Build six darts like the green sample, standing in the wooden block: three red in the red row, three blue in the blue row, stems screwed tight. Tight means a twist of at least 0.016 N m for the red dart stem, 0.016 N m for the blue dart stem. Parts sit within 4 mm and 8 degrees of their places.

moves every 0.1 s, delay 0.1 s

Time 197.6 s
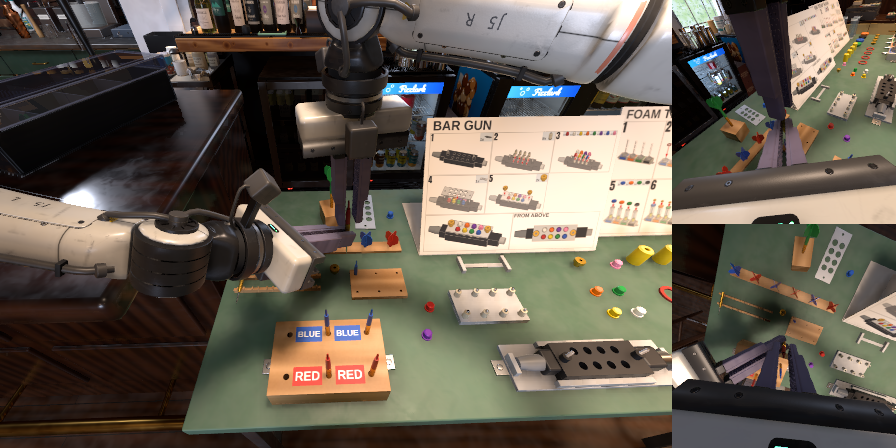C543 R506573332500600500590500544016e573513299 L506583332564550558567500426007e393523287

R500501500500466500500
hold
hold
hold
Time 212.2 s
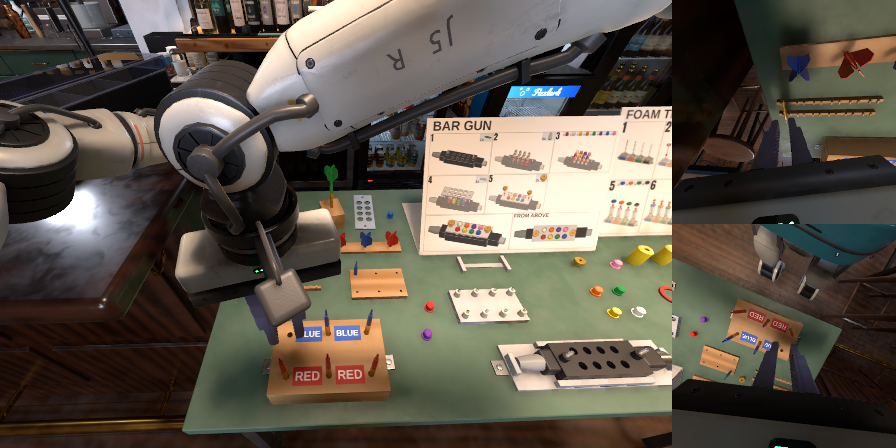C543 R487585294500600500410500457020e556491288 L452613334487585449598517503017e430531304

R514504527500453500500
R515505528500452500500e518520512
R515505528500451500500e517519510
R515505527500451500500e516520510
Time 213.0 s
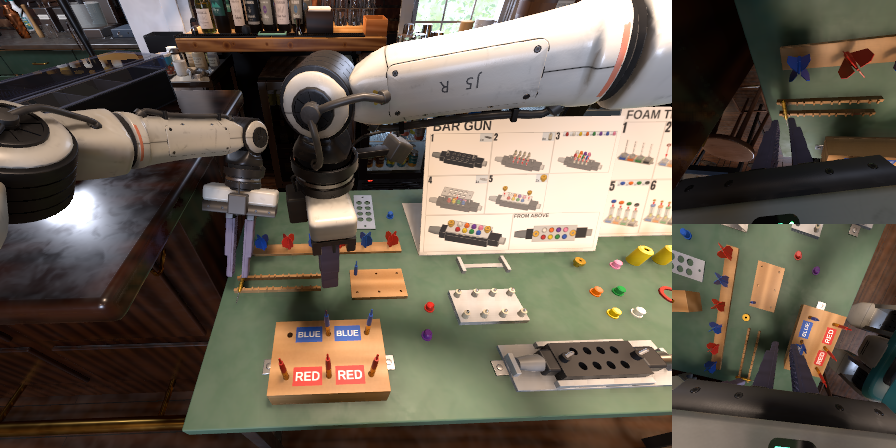C543 R500589319500600500534500406020e571509298 L452613334487585449598517503017e429531304

R514505527500451500500e508516504
R515505528500451500500e506515504
R515505528500452500500e506514503
R514505527501452500500e504513503
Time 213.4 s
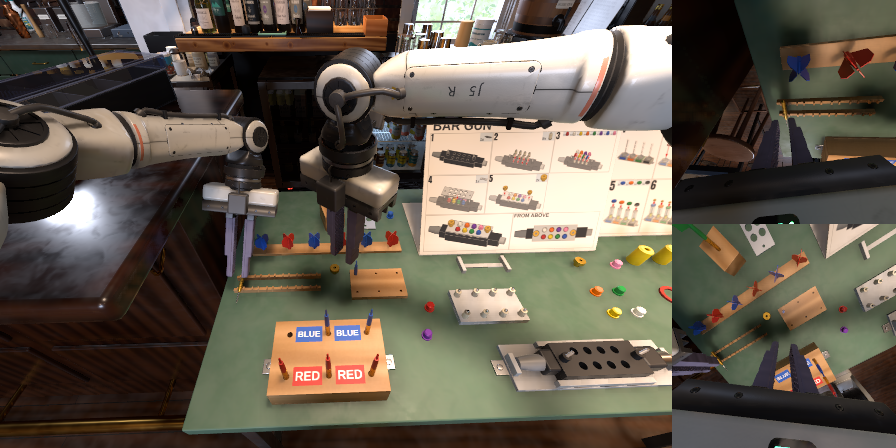C543 R506591331500600499589500454020e574516299 L452613334487585449598517503017e429531304

R513507524501456500500e502512503
R511511520500464500500
R508517514500475500500
R504522508501485500500
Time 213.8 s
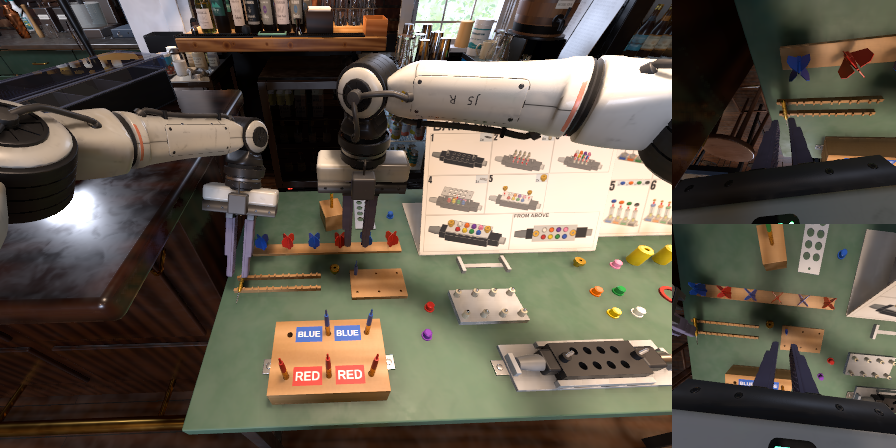C543 R511596340500600499600501507020e575522301 L452613334487585449598517503017e429531304

R502523504501493499500
R500521501
R499514501
R500506500
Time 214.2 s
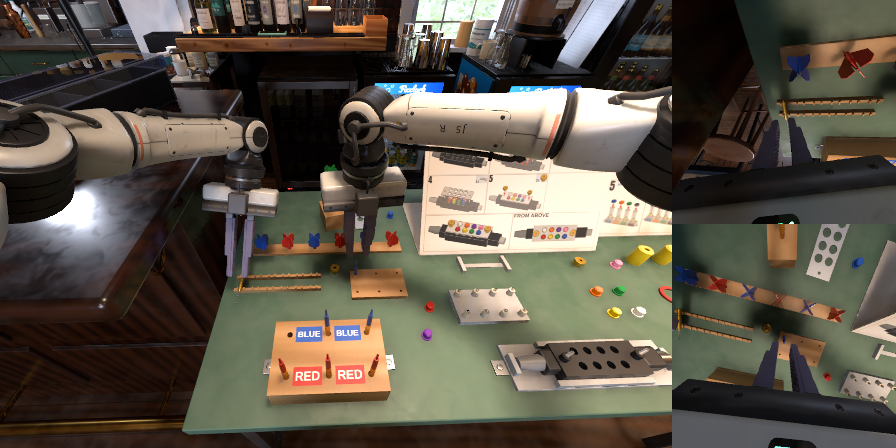C543 R511605341501600500599500513020e574527301 L452613334487585449598517503017e430531304

R500501500
hold
hold
R500503500 L500501500
R500507500 L500503500
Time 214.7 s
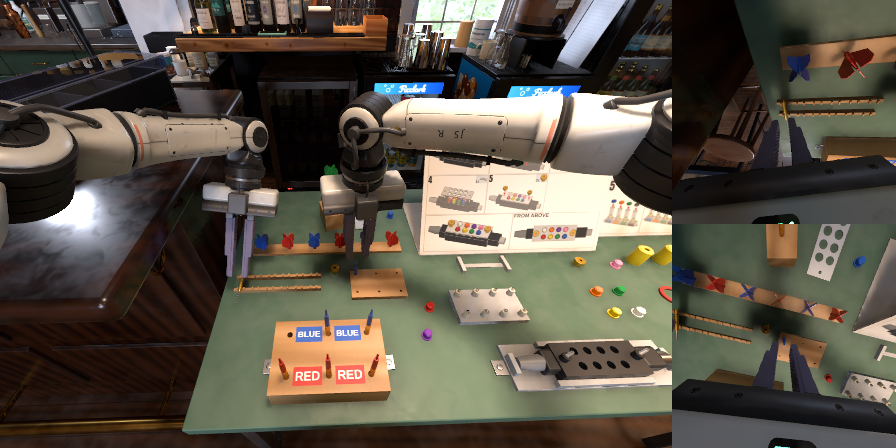C543 R511606341500600500599500513020e574527302 L452613334487585449598517503017e430531304

R500514500 L499506500
R500519500 L499508500
R500521500 L500509500
R500520501 L500509500
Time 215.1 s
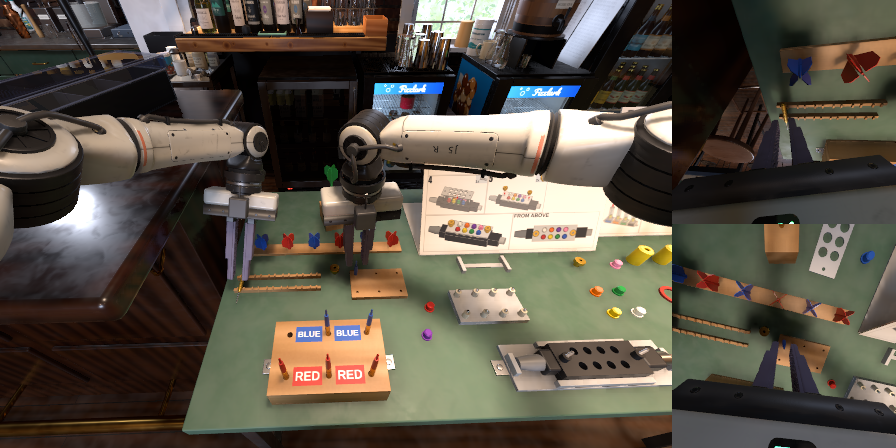C543 R511613341500600500599500513020e574531302 L451617334487585449598517503017e430533304

R501517500 L500509500
R500513500 L500508500
R500509500 L500506500
R500506500 L500505500e497505500
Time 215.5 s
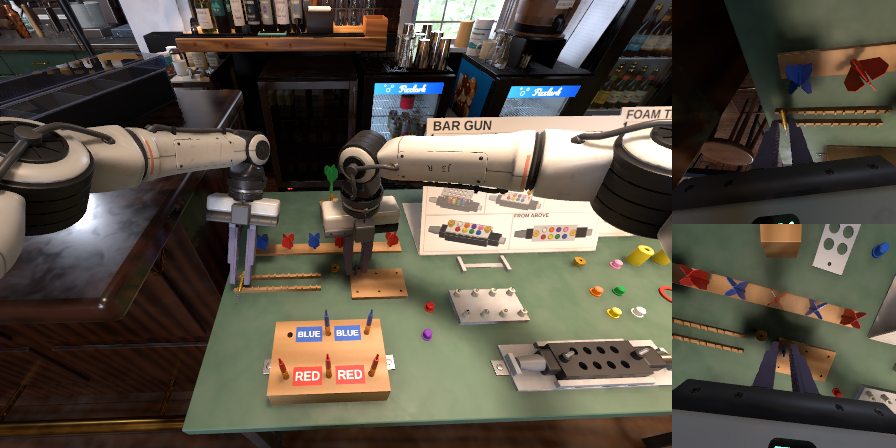C543 R511619341501600500599500513020e573534302 L451620334487585449598517503017e430535305

R500503500 Le497504500
hold
hold
R500500500500500501480 L500500500500500500483
hold
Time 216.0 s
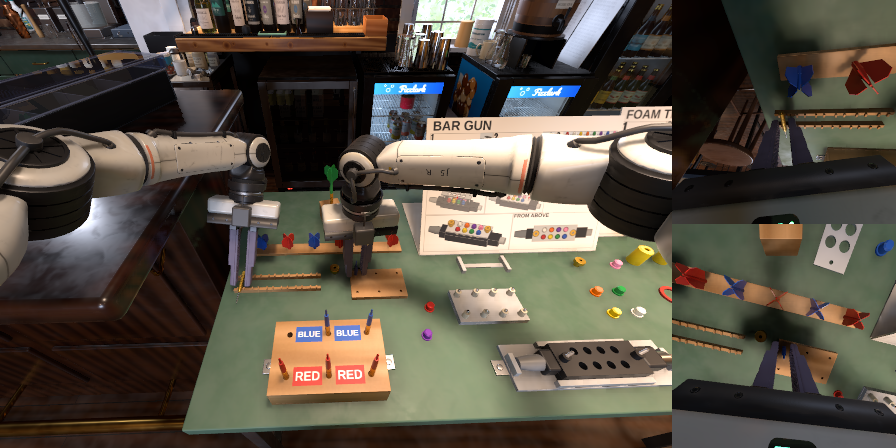C543 R511620341500600500599500513020e573535302 L451621334487585449598517503017e430537304

hold
hold
hold
hold
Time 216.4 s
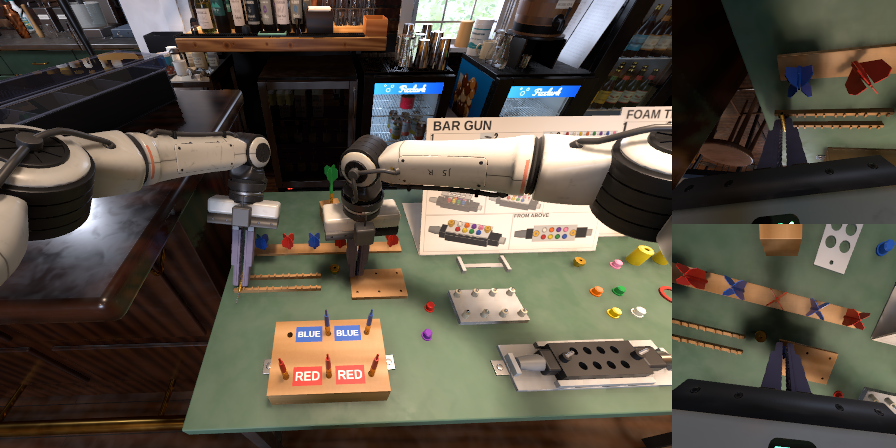C543 R511620341500600500599500513006e574535302 L451621334487585449598517503006e430537305

hold
hold
R500495500 L499497500
R500488500 L500492500501501500500
